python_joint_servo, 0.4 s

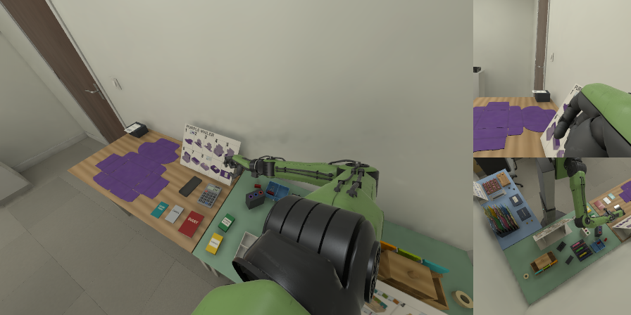R joints -28 64 97 7 93, 458 -397 273, 47 46 -76, 88 -26 39, 16, tips 17 25 106, 17 68 107, 7 43 74, -10 41 66. Torso joints 891. Base. Head -49 46. Camera 103 -61 867, 46 -52 -72, -75 -66 0
arm.servo_j([-0.496, 1.109, 1.685, 0.121, 1.616])
arm.gripper.move(0.016)
arm.move_thumb(0.017, 0.025, 0.106)
arm.move_index(0.017, 0.068, 0.107)
arm.move_middle(0.007, 0.043, 0.074)
arm.move_ring(-0.010, 0.041, 0.066)
torso.move(0.891)
base.move(0.000, 0.000, 0.000)
head.move(-0.851, 0.800)

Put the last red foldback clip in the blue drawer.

arm.servo_j([-0.673, 1.488, 1.399, 0.530, 1.437])
arm.gripper.move(0.015)
arm.move_middle(0.007, 0.044, 0.074)
